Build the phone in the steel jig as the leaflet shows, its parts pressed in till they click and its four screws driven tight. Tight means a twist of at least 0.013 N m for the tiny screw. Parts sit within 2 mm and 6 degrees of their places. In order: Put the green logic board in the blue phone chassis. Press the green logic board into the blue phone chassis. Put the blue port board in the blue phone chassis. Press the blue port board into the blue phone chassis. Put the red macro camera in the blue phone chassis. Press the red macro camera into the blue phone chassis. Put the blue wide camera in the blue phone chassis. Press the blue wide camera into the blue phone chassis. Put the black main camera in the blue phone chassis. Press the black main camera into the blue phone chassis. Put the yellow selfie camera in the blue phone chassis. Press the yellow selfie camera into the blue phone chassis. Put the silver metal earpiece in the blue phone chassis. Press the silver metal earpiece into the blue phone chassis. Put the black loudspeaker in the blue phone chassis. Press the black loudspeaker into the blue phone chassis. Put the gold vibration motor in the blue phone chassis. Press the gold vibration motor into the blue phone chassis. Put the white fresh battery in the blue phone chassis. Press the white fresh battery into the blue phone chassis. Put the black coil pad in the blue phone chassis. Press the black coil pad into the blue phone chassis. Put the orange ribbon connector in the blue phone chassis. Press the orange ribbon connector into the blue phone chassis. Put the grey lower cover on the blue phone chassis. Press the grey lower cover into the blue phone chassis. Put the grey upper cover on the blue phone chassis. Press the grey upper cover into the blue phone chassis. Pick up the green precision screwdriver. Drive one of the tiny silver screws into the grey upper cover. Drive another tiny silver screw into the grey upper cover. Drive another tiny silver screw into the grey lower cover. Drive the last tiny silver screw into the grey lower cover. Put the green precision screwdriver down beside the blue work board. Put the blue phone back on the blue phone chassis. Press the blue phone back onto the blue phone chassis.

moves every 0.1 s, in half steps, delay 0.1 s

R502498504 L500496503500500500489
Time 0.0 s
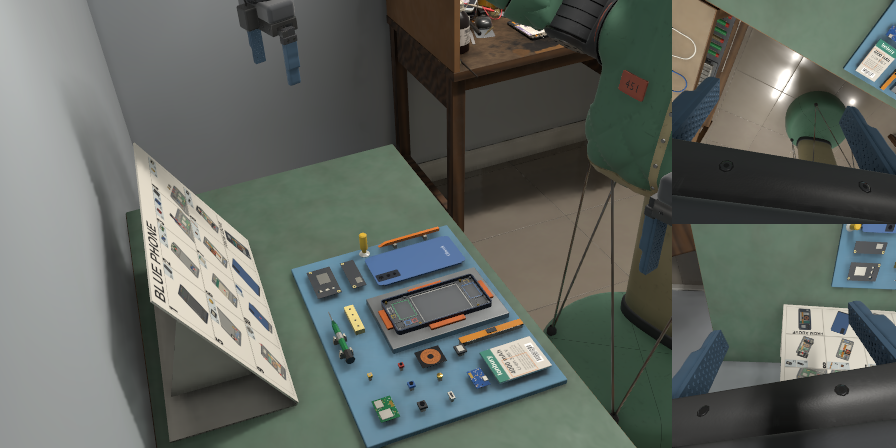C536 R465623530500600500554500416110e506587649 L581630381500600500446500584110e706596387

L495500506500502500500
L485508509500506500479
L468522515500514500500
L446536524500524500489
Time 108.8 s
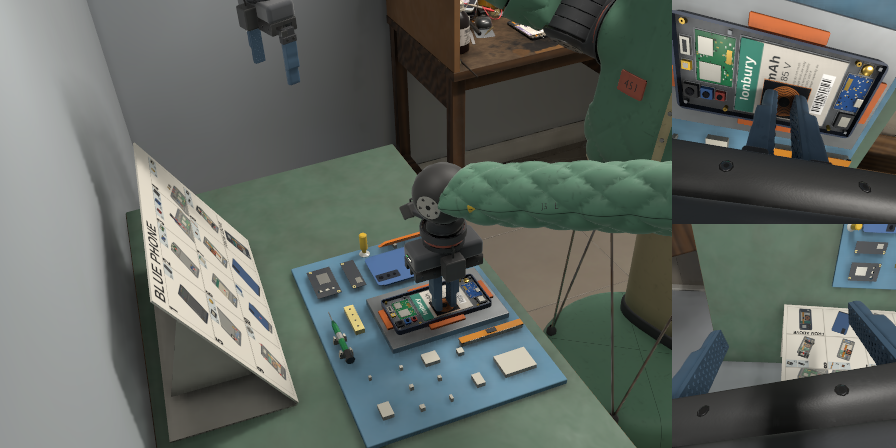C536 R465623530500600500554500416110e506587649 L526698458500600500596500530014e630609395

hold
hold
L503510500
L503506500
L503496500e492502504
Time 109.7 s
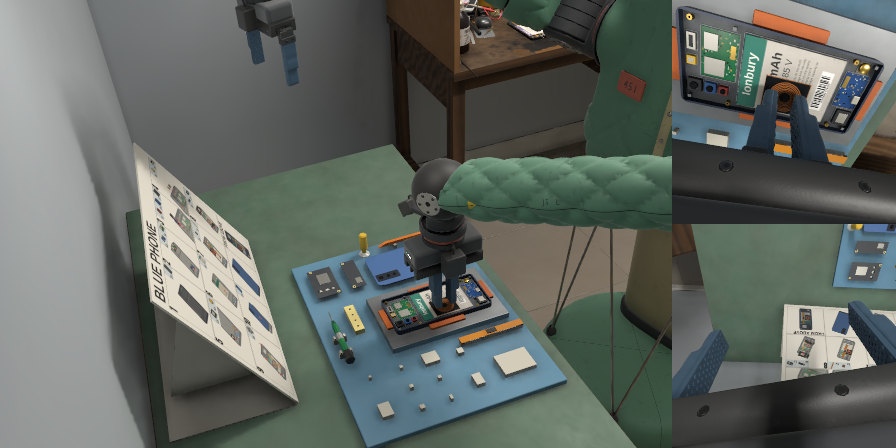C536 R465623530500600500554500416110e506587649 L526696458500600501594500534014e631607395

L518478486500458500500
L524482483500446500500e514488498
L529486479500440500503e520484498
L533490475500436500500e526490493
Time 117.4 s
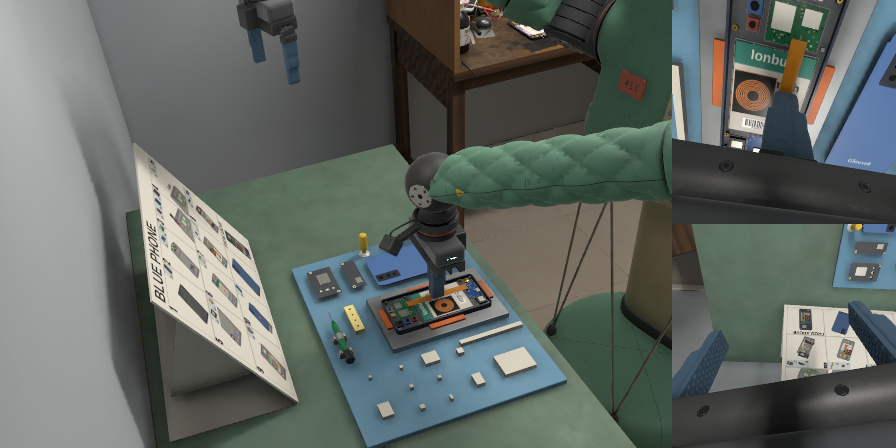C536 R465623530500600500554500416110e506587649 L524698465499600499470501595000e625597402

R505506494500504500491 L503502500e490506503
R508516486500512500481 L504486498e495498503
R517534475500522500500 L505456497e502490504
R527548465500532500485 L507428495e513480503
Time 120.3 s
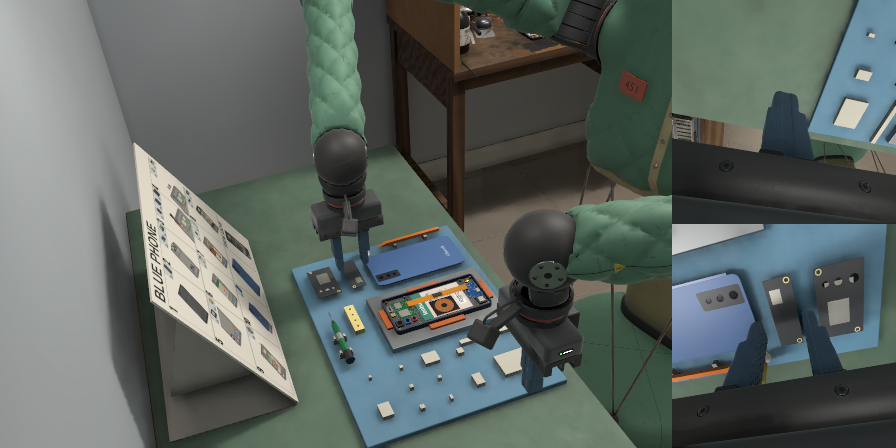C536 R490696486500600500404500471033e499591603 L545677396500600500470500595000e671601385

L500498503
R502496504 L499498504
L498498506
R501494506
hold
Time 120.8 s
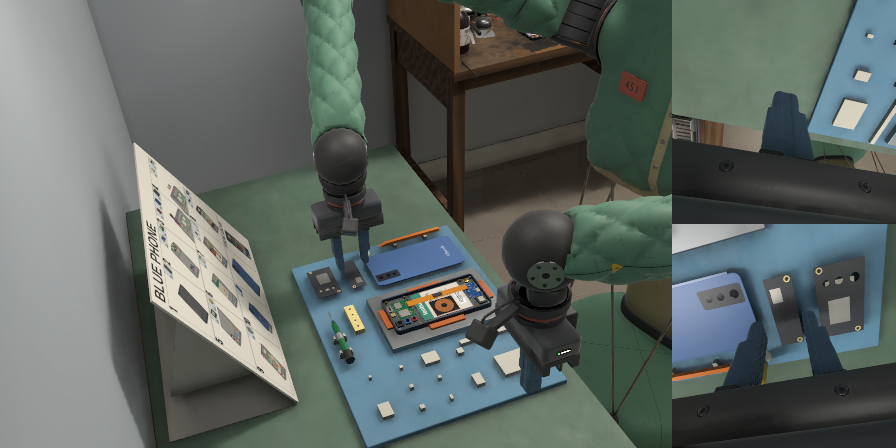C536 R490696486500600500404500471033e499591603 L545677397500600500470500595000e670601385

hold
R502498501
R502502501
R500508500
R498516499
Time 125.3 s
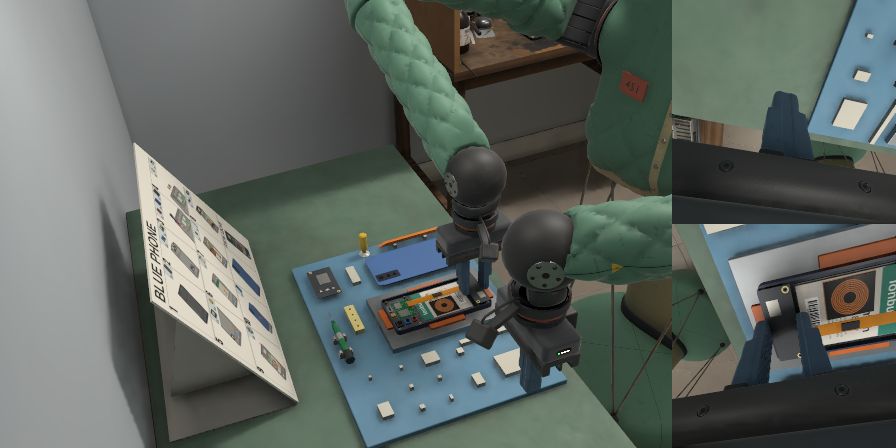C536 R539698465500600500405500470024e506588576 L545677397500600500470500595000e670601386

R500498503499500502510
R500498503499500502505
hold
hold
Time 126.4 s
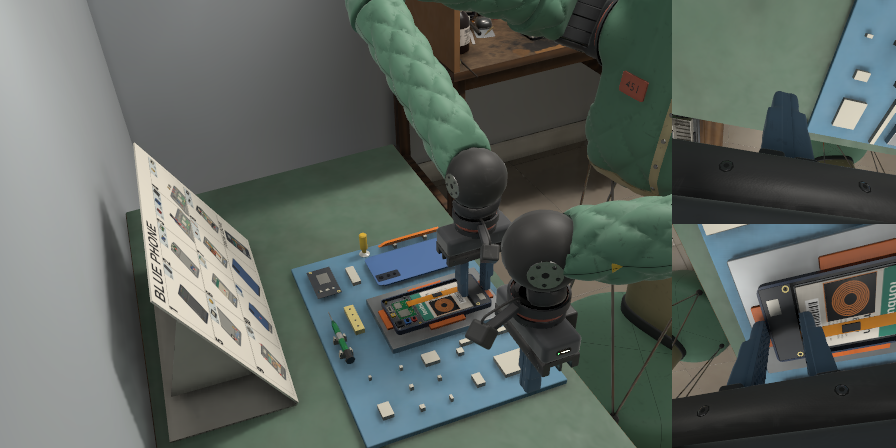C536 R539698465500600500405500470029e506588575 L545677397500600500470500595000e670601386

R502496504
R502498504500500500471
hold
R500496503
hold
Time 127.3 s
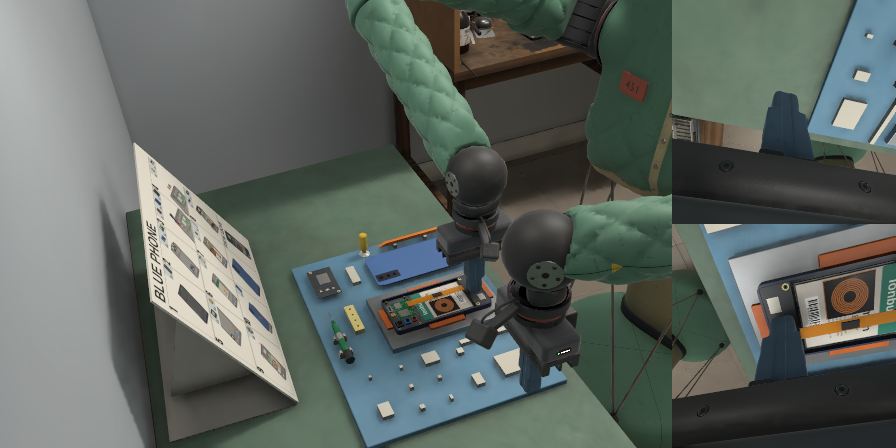C536 R539697465500600500405500470000e507588576 L545677397500600500470500595000e670601386

R500498503
R500504503
R500510503
R500512503
R500514503
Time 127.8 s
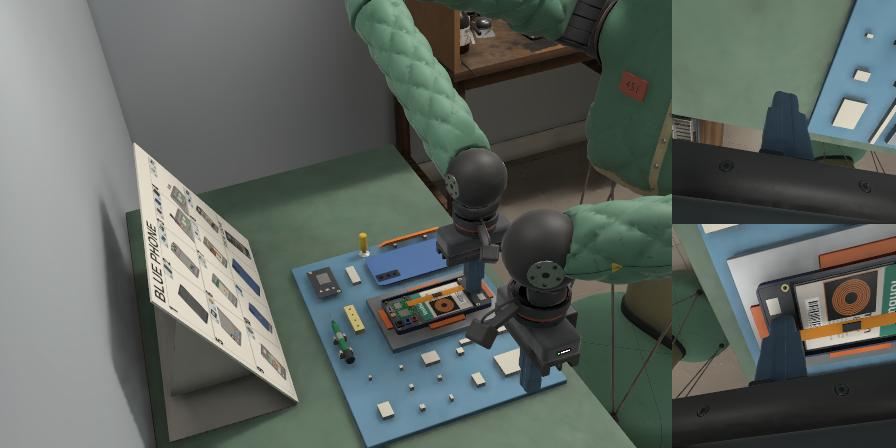C536 R539698466500600500405500470000e506588575 L545677397500600500470500595000e670601386

hold
hold
R500504503
R500492503e501504493 L500496503
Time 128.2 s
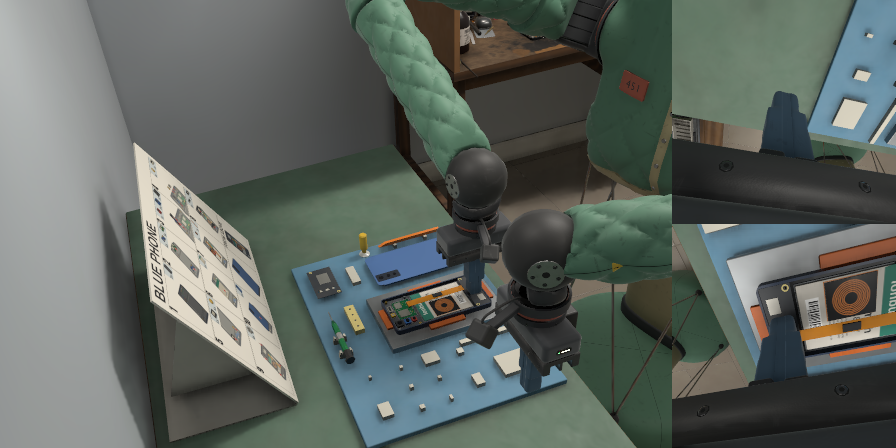C536 R539698466500600500405499470000e506588575 L545677397500600500470500595000e670601386

R493476505e502498501
R484462508e499496512
R463464514e491504521
R442472518500500500512
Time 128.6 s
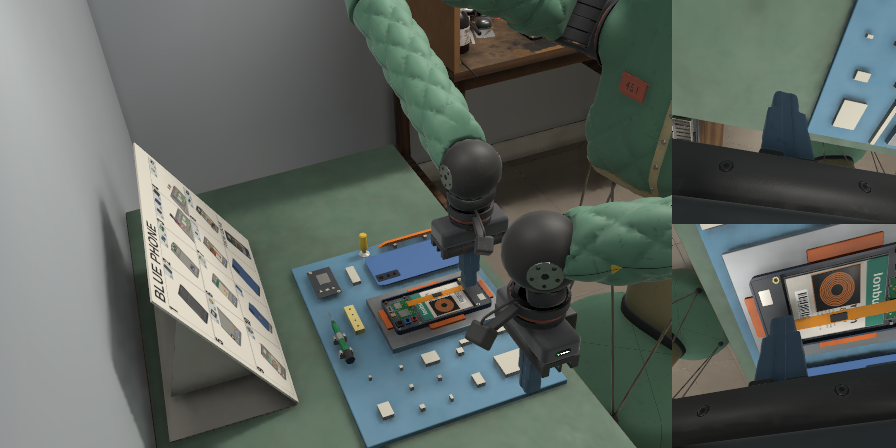C536 R536694466500600500405500470000e507586578 L545677397500600500470500595000e670601386

R421484522
R409492525500502500523
R403498526
R405498527500500500512e481528528
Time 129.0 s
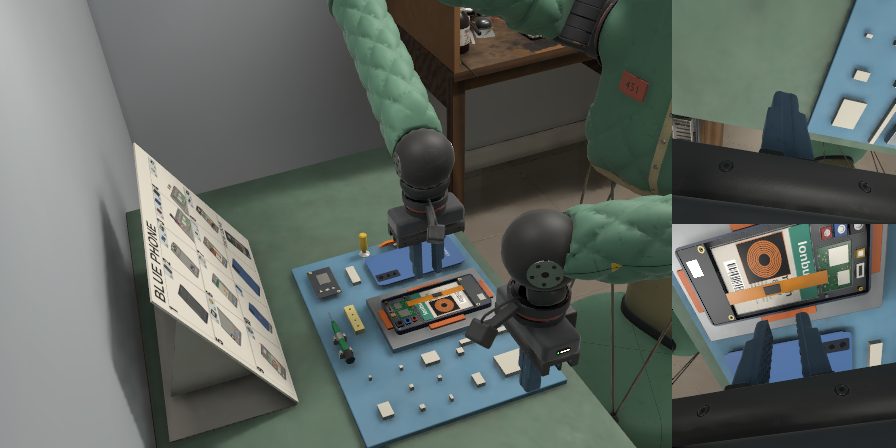C536 R518691471500600500404500471023e503588587 L545677397500600500470500595000e670601386

R404496529e483526525
R406496526499500502511e483528522
R405498527e482532519
R409500525500500500506e485532513
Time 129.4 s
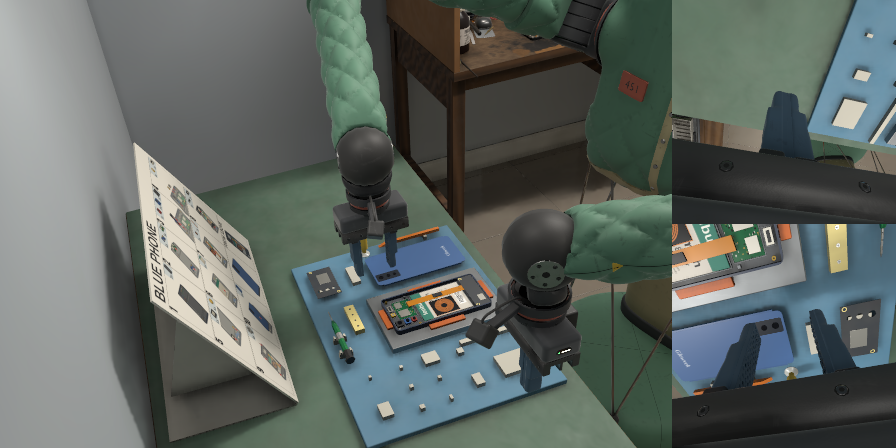C536 R497691476500600499404500471046e500592596 L545677397500600500470500595000e670601386

R421504522
R433506521
R449510516
R466514511
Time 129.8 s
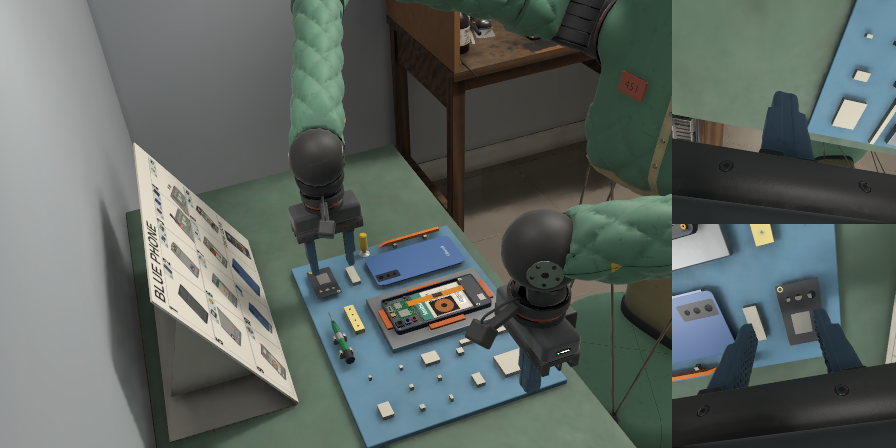C536 R480692481501600500404501471052e497597601 L545677397500600500470500595000e670601385

R481514508
R493512505
R500506503
hold
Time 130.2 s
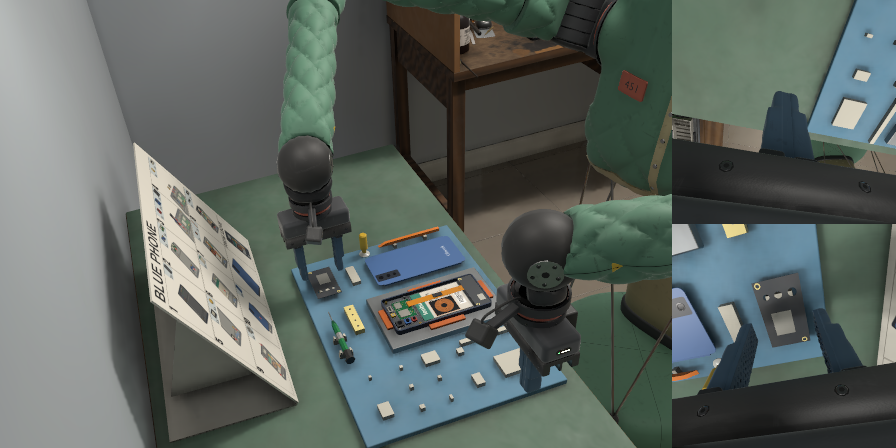C536 R477696482500600500404500471052e496600601 L545677397500600500470500595000e670601385

hold
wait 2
R500506503
R500514503
R500520503
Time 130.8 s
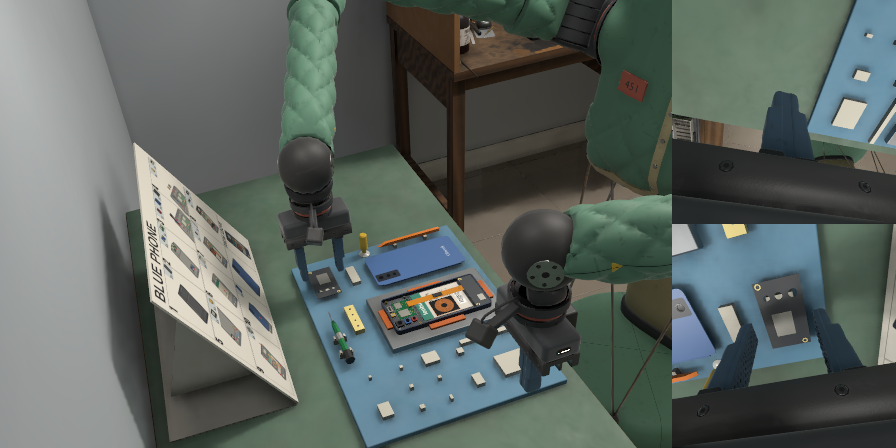C536 R477697482500600500404500471052e496600601 L545677397500600500470500595000e670601385

R502520501
R503516502
R500508503
hold
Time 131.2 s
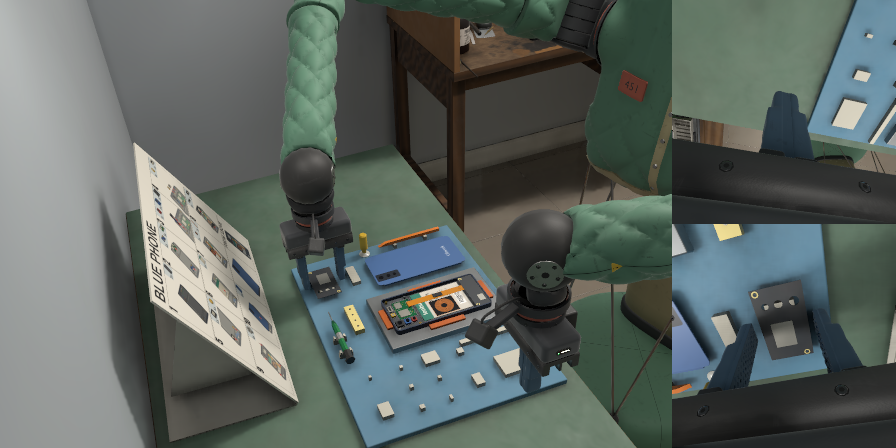C536 R477701481500600500404500471052e495602600 L545677397500600500470500595000e670601385

R500498503
R502498504500500500460
R500498503500500500460
R500498503499500502460
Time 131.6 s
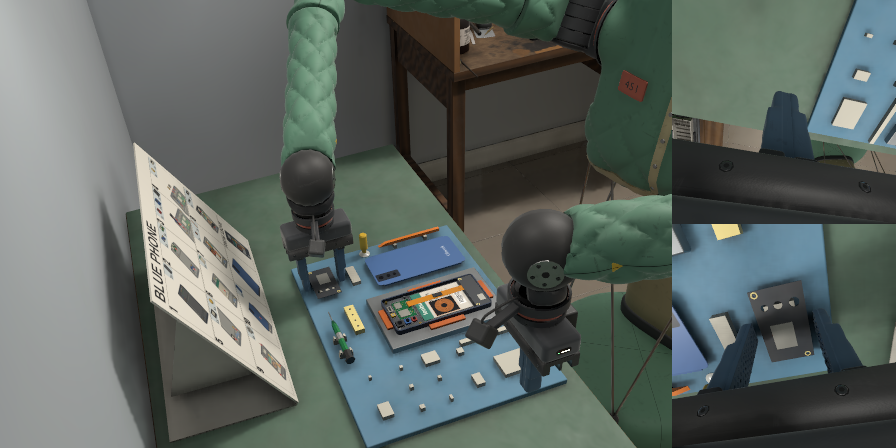C536 R477702482500600500404500471043e495603600 L545677397500600500470500595000e670601385

R502496501499500502490
R500496503500500500490
R500496503500500500490
hold
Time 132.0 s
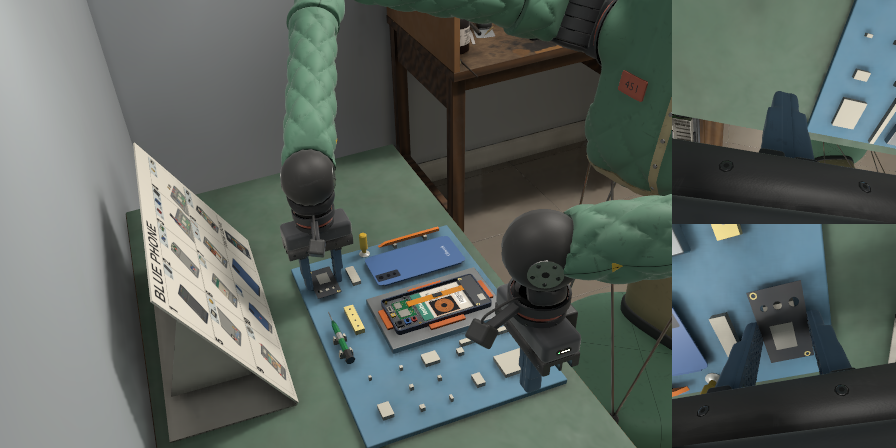C536 R477702482500600500404500471042e495603600 L545677397500600500470500595000e670601385

hold
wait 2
R502488501
R503476502e502498484
R510466497e505492481
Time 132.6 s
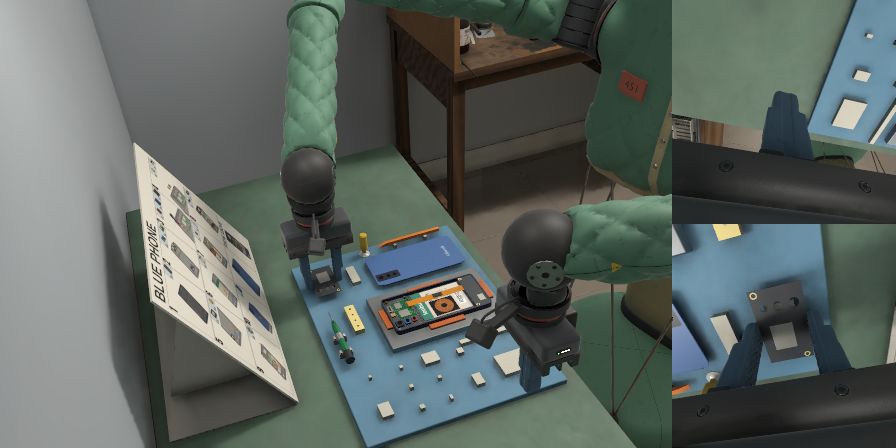C536 R477700481500600499404500471042e495602601 L545677397500600500470500595000e670601385

R519460489
R533464478
R547474466
R561484454
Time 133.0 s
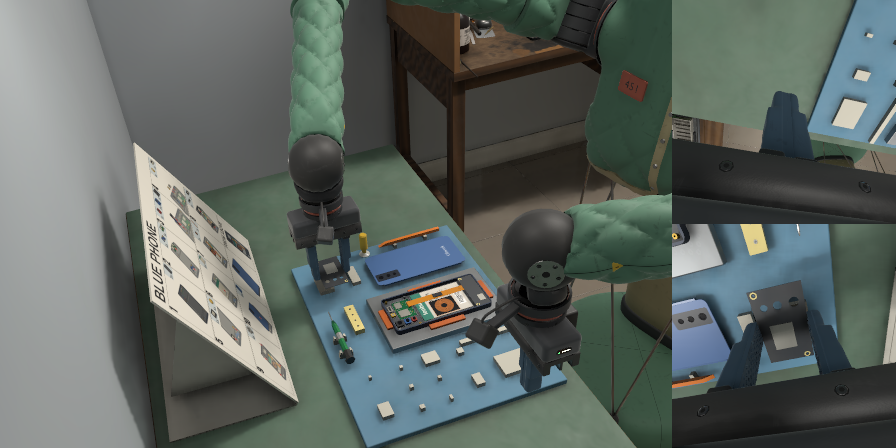C536 R482693477500600499404499471042e497598599 L545677397500600500470500595000e670601385

R569490448e513498431
R572496447e516498428
R571498449
R563500455
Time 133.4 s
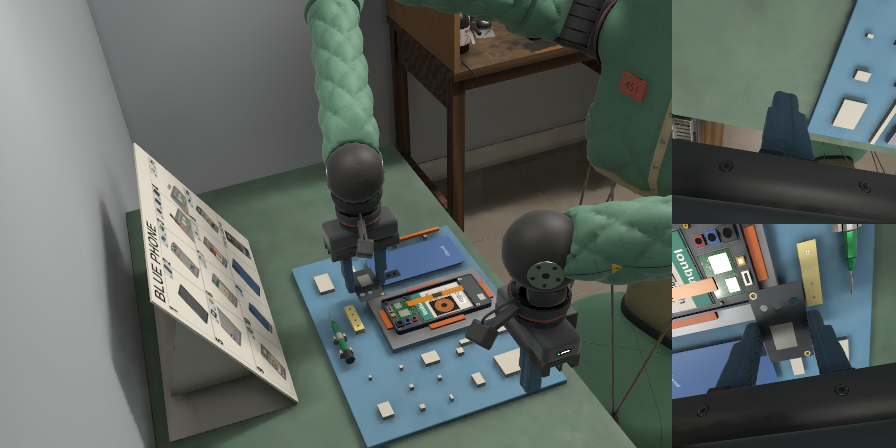C536 R497692465499600500404499471042e500594588 L545677397500600500470500595000e670601385

R554504464
R542508472
R530512481
R516512490
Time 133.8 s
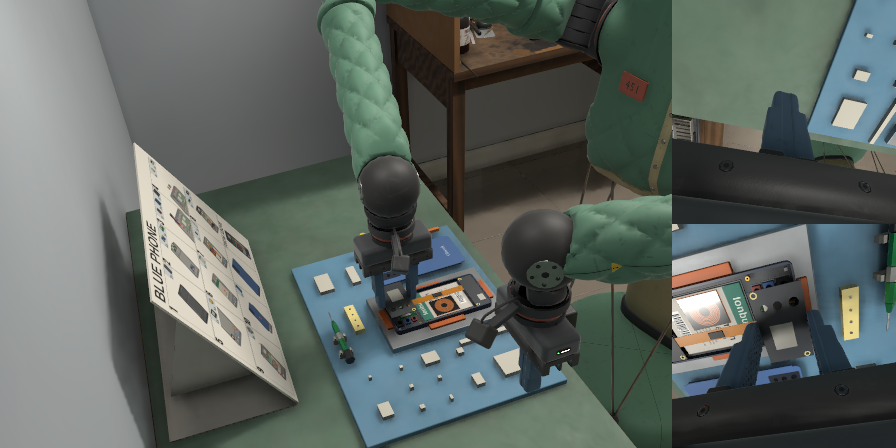C536 R508694457500600500404499471042e503594578 L545677397500600500470500595000e670601386

R507508498
R502504501
hold
R500496503
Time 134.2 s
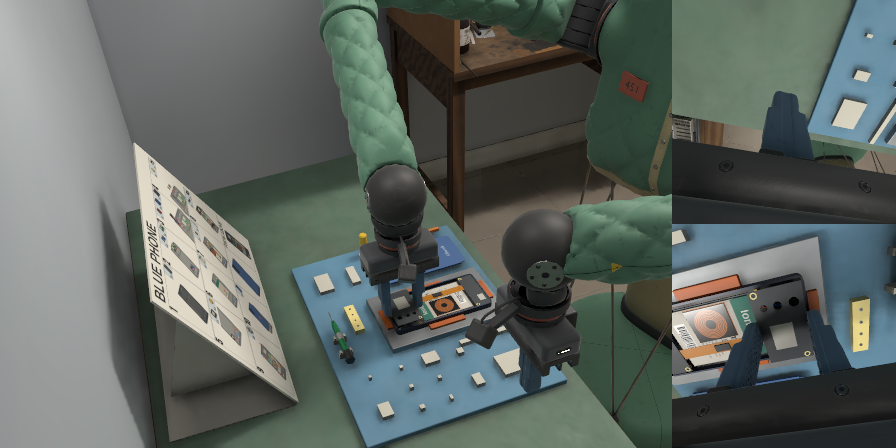C536 R509696456500600500404500471042e503596576 L545677397500600500470500595000e670601386

hold
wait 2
R500500503
R500504503
R500506503
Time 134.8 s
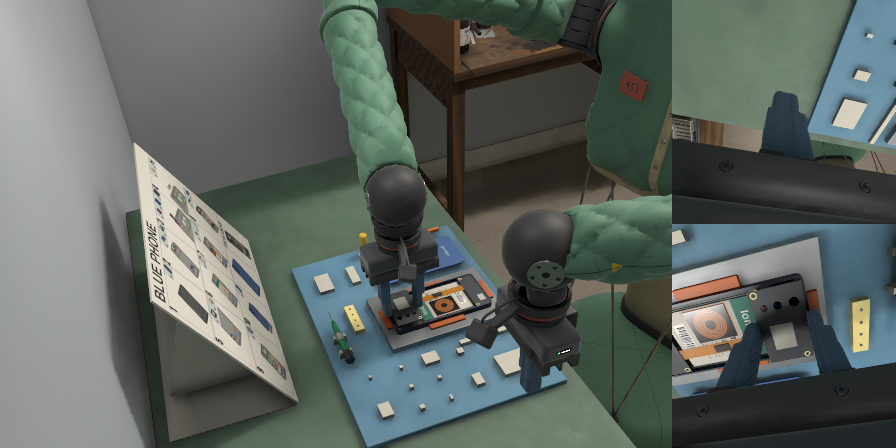C536 R509697456500600500404500471042e503596576 L545677397500600500470500595000e670601386

R500504503
hold
R500500503500500500510
R500498503500500500505e501510483
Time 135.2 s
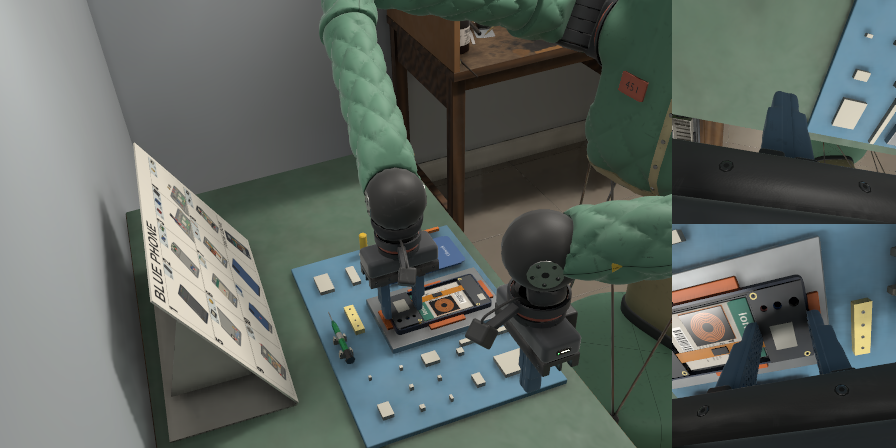C536 R509698456500600500404500471042e502597575 L545677397500600500470500595000e670601386

hold
hold
R502498504
hold
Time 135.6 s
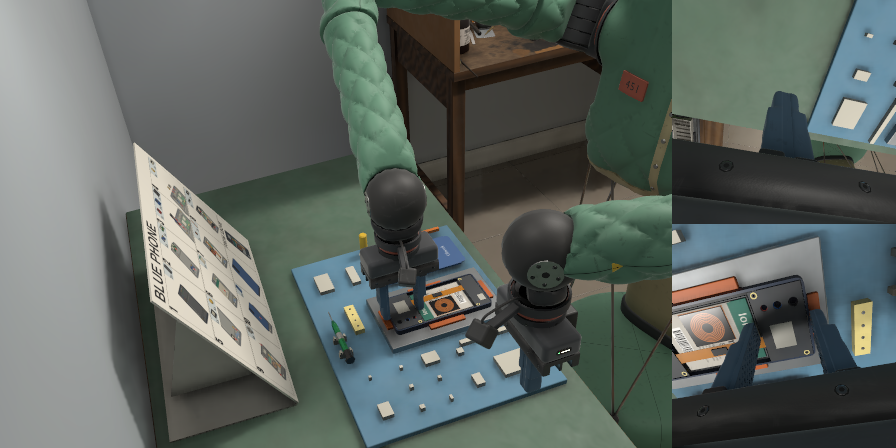C536 R509698456500600500404500471047e503596575 L545677397500600500470500595000e670600386

hold
hold
R500494503
R500492503
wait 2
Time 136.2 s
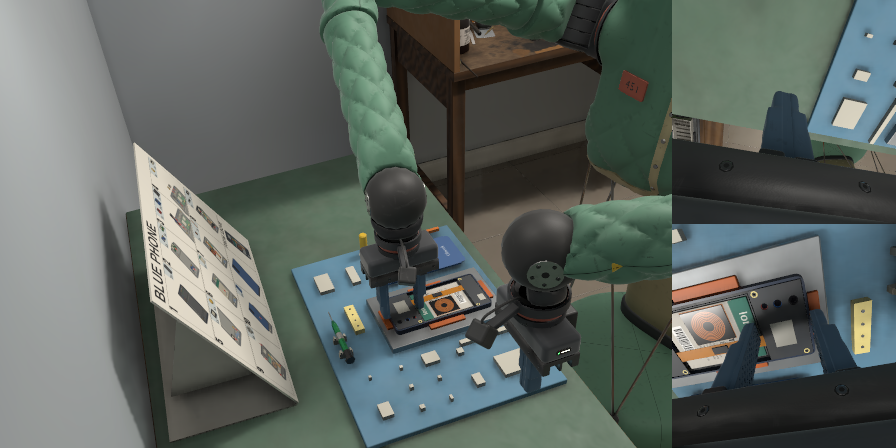C536 R509697456500600500404500471047e503596575 L545677397500600500470500595000e670600386

R500496503500500500467
hold
hold
hold
hold
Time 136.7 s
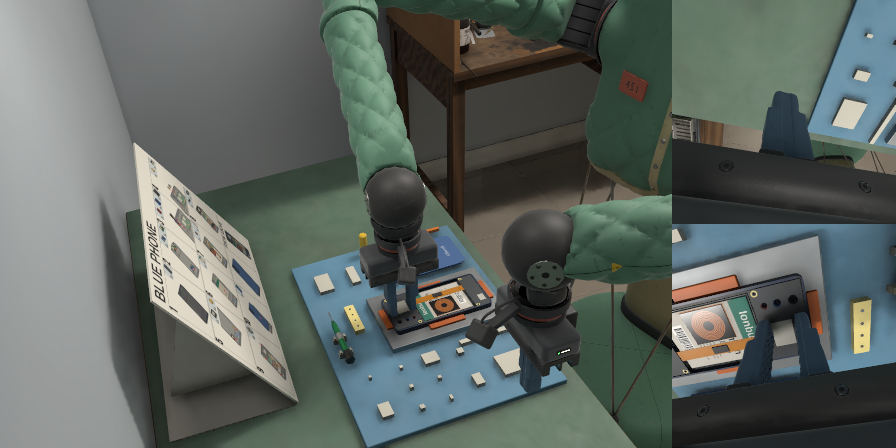C536 R509697456500600500404500471014e503596575 L545677397500600500470500595000e670600386

hold
R500500503
R500506503
R502512501
R502512501
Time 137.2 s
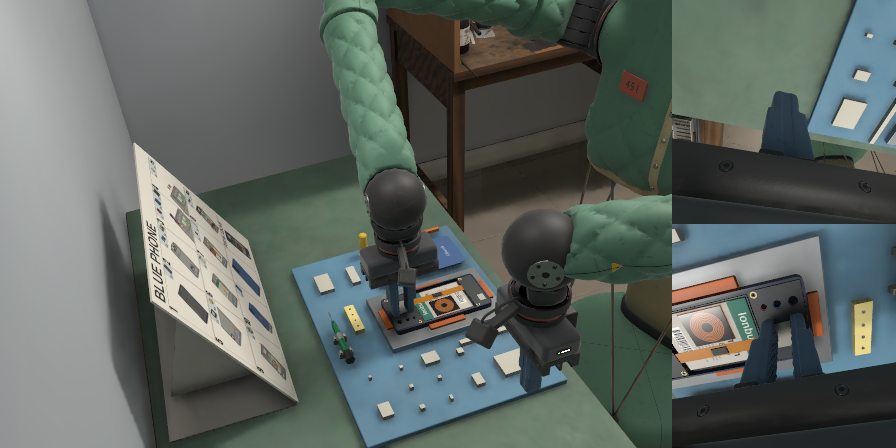C536 R509698456500600500404500471014e503596575 L545677397500600500470500595000e670600386

R500514503
hold
hold
R500504503
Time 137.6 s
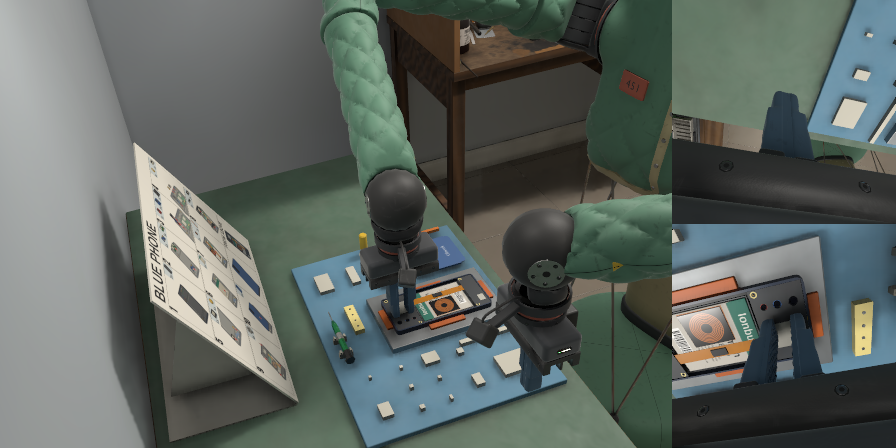C536 R509698456500600500404500471014e503597575 L545677397500600500470500595000e670600385

R500492503
R496476502
R487460500500500500503
R468460498
